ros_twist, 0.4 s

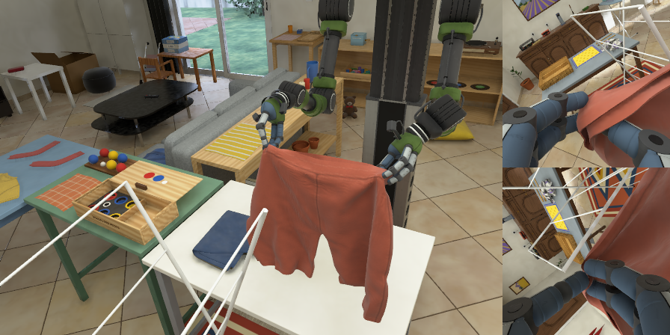R 800 -138 1329, 79 23 -56, -61 26 -75, 0, tips 0 -6 141, 12 7 144, -12 6 145. L 798 208 1311, 94 -12 -31, -28 -80 -53, 0, tips 0 5 141, 12 -7 144, -12 -6 144. Base. Camera 1619 397 1852, -69 -50 -52, -54 84 -9

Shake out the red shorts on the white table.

right_twist: {linear: {x: 0.016, y: -0.001, z: -0.009}, angular: {x: 0.00, y: 0.00, z: 0.00}}
right_gripper: {position: 0.000}
right_thumb: {thumb_x: 0.000, thumb_y: 0.000, thumb_z: 0.000}
right_index: {index_x: 0.000, index_y: 0.000, index_z: 0.000}
right_middle: {middle_x: 0.000, middle_y: 0.000, middle_z: 0.000}
left_twist: {linear: {x: 0.014, y: 0.000, z: -0.008}, angular: {x: 0.00, y: 0.00, z: 0.00}}
left_gripper: {position: 0.000}
left_thumb: {thumb_x: 0.000, thumb_y: 0.000, thumb_z: 0.000}
left_index: {index_x: 0.000, index_y: 0.000, index_z: 0.000}
left_middle: {middle_x: 0.000, middle_y: 0.000, middle_z: 0.000}
cmd_vel: {linear: {x: 0.000, y: 0.000}, angular: {z: 0.000}}
